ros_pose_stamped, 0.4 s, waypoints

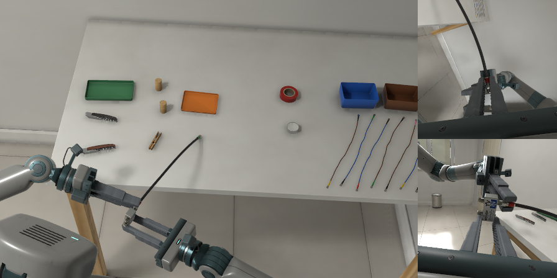R 440 -79 100, 50 86 -9, 87 -50 -1, 24. L 471 -92 150, -24 -94 -25, -13 -22 97, 11. Camera -272 -227 1383, 61 -4 -79, -2 -100 4
right_pose: {position: {x: 0.4403, y: -0.0794, z: 0.1000}, orientation: {x: -0.640, y: -0.366, z: -0.583, w: 0.341}}
right_gripper: {position: 0.0237}
left_pose: {position: {x: 0.4710, y: -0.0918, z: 0.1498}, orientation: {x: 0.781, y: -0.125, z: -0.056, w: 0.610}}
left_gripper: {position: 0.0115}

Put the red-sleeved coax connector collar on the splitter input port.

right_pose: {position: {x: 0.4402, y: -0.0805, z: 0.1006}, orientation: {x: -0.639, y: -0.364, z: -0.586, w: 0.340}}
right_gripper: {position: 0.0001}
left_pose: {position: {x: 0.4701, y: -0.0905, z: 0.1502}, orientation: {x: 0.818, y: -0.142, z: -0.040, w: 0.556}}
left_gripper: {position: 0.0223}
